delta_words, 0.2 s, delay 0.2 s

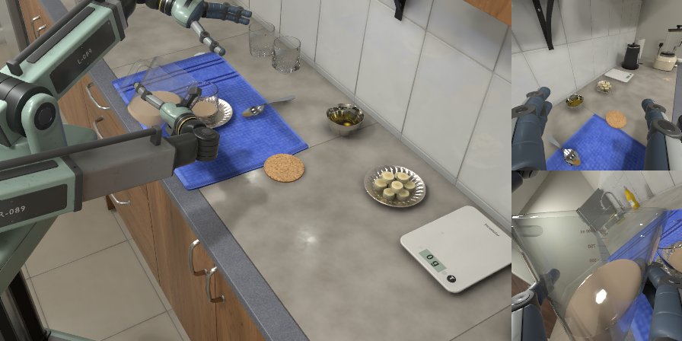R -218 826 1196, -51 8 86, 69 62 36, 106, tips 0 -63 146, 12 62 147, -12 59 147. L -39 668 1226, 90 29 -33, -37 8 -93, 126, tips 0 75 145, 12 -74 147, -12 -74 147. Camera 1864, 2 67 75, 100 -2 0

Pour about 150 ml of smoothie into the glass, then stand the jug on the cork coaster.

R left 4 up 7 away 41 tipnear 4 ccw 4 tipleft 7 close 15t500535501i500471502m500469501 L right 0 tipaway 0
